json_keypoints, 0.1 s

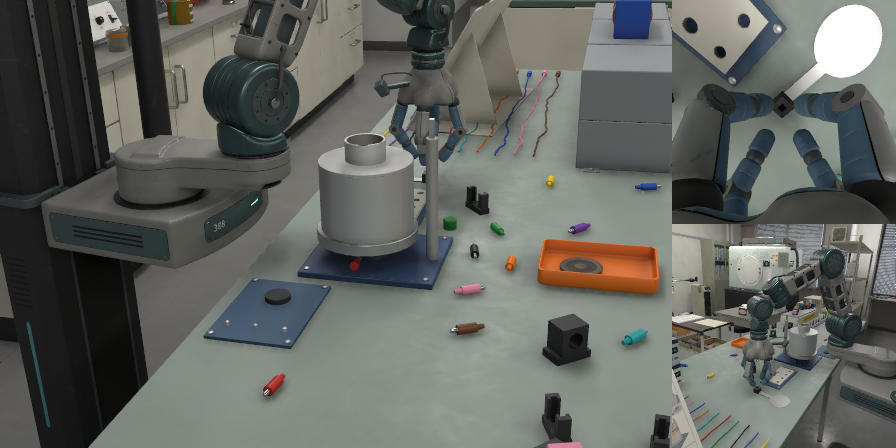R 389 367 58, 0 0 -100, -14 99 0, 36, tips 0 -27 157, 27 0 157, 0 27 157, -27 0 157. Base. Camera 904 -1099 567, -40 83 -39, 91 42 -4
{"arm": {"points": [389.5, 367.1, 177.7, 393.5, 339.9, 57.6, 385.5, 394.9, 57.8], "thumb": [0.0, -27.2, 157.4], "index": [27.2, 0.0, 157.0], "middle": [0.0, 27.4, 157.1], "ring": [-27.2, 0.0, 157.2]}, "base": [0.0, 0.0, 0.000]}

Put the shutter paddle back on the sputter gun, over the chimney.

{"arm": {"points": [390.5, 367.0, 164.0, 394.4, 339.6, 43.9, 386.6, 395.2, 44.1], "thumb": [0.0, -27.1, 157.4], "index": [27.5, 0.0, 157.1], "middle": [0.0, 27.8, 157.2], "ring": [-27.6, 0.0, 157.4]}, "base": [0.2, 0.0, 0.000]}
